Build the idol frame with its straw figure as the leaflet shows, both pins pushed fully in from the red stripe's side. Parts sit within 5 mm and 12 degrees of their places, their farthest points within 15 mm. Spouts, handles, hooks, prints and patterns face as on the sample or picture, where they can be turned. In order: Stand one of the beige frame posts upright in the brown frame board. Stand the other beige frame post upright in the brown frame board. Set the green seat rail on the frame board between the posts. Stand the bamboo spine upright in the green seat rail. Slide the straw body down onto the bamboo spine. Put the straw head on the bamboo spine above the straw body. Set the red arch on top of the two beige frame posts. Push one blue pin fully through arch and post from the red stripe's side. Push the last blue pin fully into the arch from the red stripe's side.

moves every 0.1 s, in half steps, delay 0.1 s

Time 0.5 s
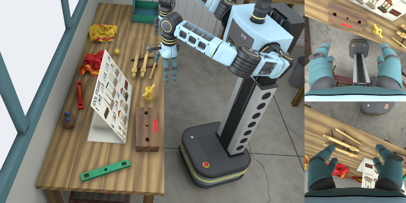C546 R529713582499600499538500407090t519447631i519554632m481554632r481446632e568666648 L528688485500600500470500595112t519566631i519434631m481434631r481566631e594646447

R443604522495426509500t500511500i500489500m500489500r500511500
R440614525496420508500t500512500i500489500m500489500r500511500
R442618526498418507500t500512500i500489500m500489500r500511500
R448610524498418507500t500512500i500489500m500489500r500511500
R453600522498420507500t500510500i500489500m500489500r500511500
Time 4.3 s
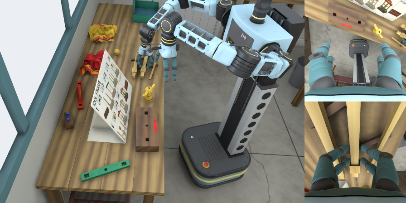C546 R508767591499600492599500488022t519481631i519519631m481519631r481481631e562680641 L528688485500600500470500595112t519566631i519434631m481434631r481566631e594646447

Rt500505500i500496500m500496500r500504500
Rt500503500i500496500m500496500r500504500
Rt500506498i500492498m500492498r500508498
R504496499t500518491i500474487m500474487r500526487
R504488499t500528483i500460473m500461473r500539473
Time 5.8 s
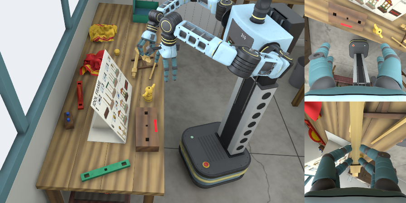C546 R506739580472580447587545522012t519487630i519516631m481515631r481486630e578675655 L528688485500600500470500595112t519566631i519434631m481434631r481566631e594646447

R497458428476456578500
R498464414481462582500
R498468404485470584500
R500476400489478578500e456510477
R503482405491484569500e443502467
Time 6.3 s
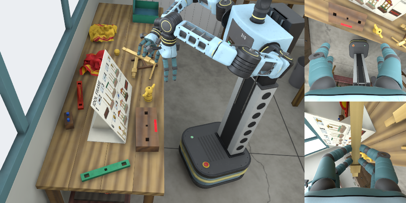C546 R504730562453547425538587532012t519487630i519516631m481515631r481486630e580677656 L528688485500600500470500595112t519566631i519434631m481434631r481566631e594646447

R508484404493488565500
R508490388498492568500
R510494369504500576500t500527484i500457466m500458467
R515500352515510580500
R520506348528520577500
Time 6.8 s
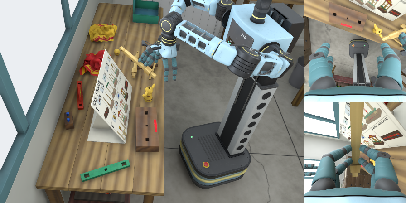C546 R504727538441517421485594531012t519487630i519515631m481515630r481486630e565678645 L528688485500600500470500595112t519566631i519434631m481434631r481566631e594646447

R523508353543530570500e404526329
R528510359556536563500
R530510371564540554500
R530510384568544546500
R528510398568548537500
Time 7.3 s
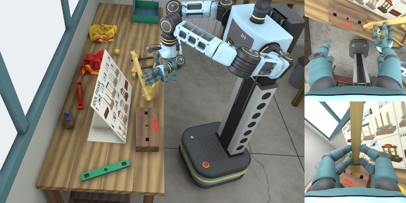C546 R508728508419507441457560567012t519487630i519515631m481515630r481486630e546684609 L528688485500600500470500595112t519566631i519434631m481434631r481566631e594646447

R527508409569552532500
R527508422563552524500
R526506433554550516500
R524506450540542509500
R518508465529534505500
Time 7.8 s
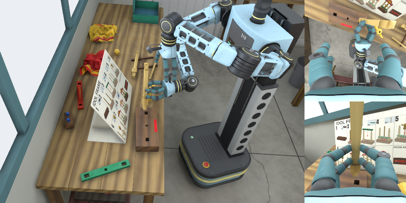C546 R512731491402508480481512597012t519487630i519515631m481515630r481486630e550691571 L528688485500600500470500595112t519566631i519434631m481434631r481566631e594646447

R512506480518524501500
R507504489510514500500
R505502496504506499500
R503502500503502500500
hold
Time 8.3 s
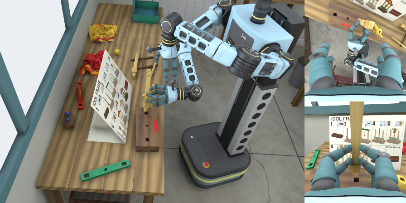C546 R514732487401509495495500600012t519487630i519515631m481515630r481486630e558694558 L528688485500600500470500595112t519566631i519434631m481434631r481566631e594646447

R501500502500502500500
hold
hold
Rt500527485i500457465
hold
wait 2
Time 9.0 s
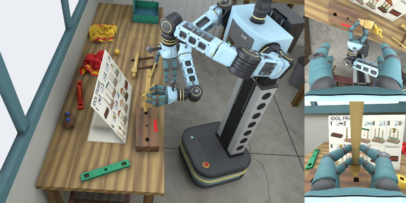C546 R514732487400509496496500600012t519487630i519515631m481515630r481486630e559694557 L528688485500600500470500595112t519566631i519434631m481434631r481566631e594646447

hold
R501500504
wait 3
R504508505503500500500
R508518507
R508524507504498499500
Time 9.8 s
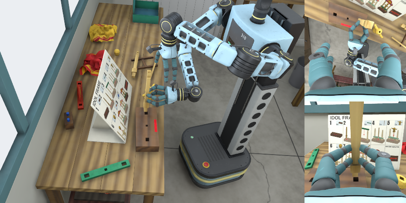C546 R514733487400509496496499600012t519487630i519515631m481515630r481486630e559695558 L528688485500600500470500595112t519566631i519434631m481434631r481566631e594646447

R507526505503498500500
R504524505
R503518503
R503510503
R501504502
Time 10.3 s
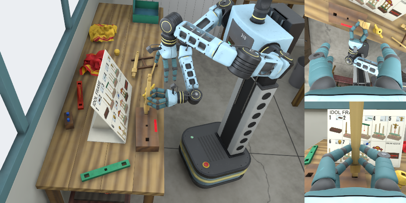C546 R514739488400508495495498600012t519487630i519515631m481515630r481486630e560697557 L528688485500600500470500595112t519566631i519434631m481434631r481566631e594646447

hold
Rt500526486m500458467
hold
R500502503
R501510504
R503518503
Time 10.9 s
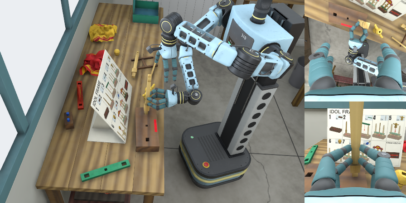C546 R514739488400509495495498600012t519487630i519515630m481514630r481486630e560698557 L528688485500600500470500595112t519566631i519434631m481434631r481566631e594646447

R503526503
R500534503
R497540503t499528482i500458468m500459469r500541469
R497544503502500496500
R493540503t499529482m500465472r500536472
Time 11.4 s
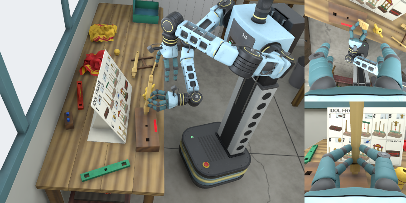C546 R515742488400507495495498600012t519486630i519515630m481510628r481490628e563700556 L529688485500600500470500595112t519566631i519434631m481434631r481566631e594646447

R493538503
R493538503
hold
R493526503
R491520505
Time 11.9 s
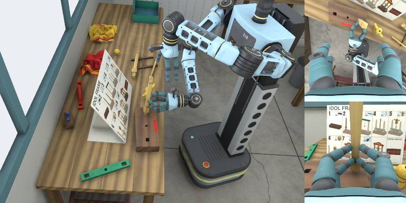C546 R516744488400507495495498600012t519487630i519515630m481510628r481490628e564702555 L530688485500600500470500595112t519566631i519434631m481434631r481566631e593646448

R491518505
hold
hold
hold
hold
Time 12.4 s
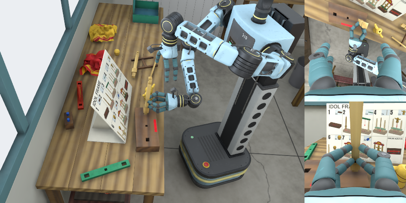C546 R515745488400508495495498600012t519487630i519515630m481510628r481490628e563702556 L529688485500600500470500595112t519566631i519434631m481434631r481566631e593646448

R495524504
R495532504
R494532505
R494528505
R494520505
R493512503
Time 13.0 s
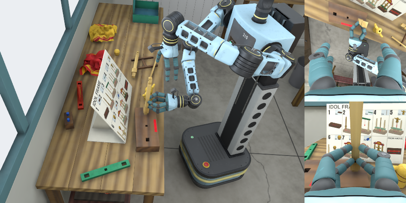C546 R515745488400507495495498600012t519487630i519515630m481510628r481490628e564702555 L530688485500600500470500595112t519566631i519434631m481434631r481566631e593646448

R497502503t499524485i500464472m500465473
hold
hold
hold
hold
R499498506t500521487i500467476m500468477r500533476
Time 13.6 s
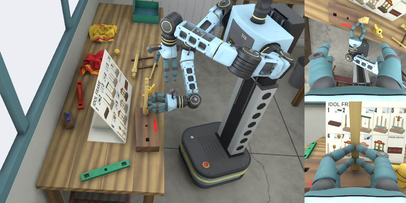C546 R515746487400509495495498600003t519490628i519510628m481509628r481490629e564702556 L528688485500600500470500595112t519566631i519434631m481434631r481566631e594646447

R501494504t500508496i500483491m500484491r500517491
R501492504t500492502i500505501m500505501r500495501
R501488504t500486503i500514503m500514503r500487503
R497488503498498501500t500484503i500517503m500517503r500484503
R491492502t499487502i500513502m500513502r500488502
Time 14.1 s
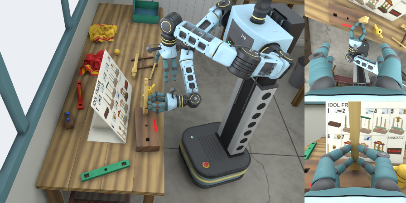C546 R515745488401509495495498600017t519482630i519516630m481515629r481484630e563701556 L528688485500600500470500595112t519566631i519434631m481434631r481566631e594646447

R487496500497496500500t500496501i500505501m500505501r500495501
R488496502497496500500t500501500i500501500r500499500
hold
R498498501
hold
